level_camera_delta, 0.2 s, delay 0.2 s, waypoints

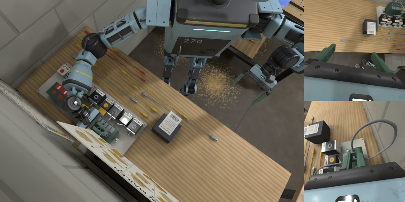R -166 1008 183, 62 63 -47, -60 0 -80, 14. L 467 809 329, -43 81 -40, -68 1 73, 110. Base. Camera 1140, 7 94 33, 100 -7 0

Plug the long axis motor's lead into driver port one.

R500506501500500500486 L500500500 B500500500
